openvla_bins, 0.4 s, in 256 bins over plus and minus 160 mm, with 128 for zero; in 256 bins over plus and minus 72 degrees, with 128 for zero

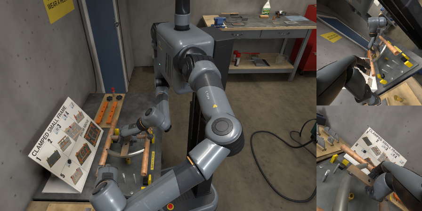R -156 195 1049, -17 78 60, -99 -16 -7, 3, tips 16 38 120, 25 60 123, 6 56 122, -14 62 120. L -172 285 742, -26 66 71, 10 75 -66, 80, tips 17 1 124, 28 -95 125, 6 -95 125, -17 -95 121. Base. Camera 912, -3 -80 -60

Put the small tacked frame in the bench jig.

127 144 140 127 126 131 0 128 128 128 128 128 128 128 128 128 128 128 128 128 128 128 128 128 128 211 128 128 128 128 128 128 128 128 128 128 128 128 128 128 128
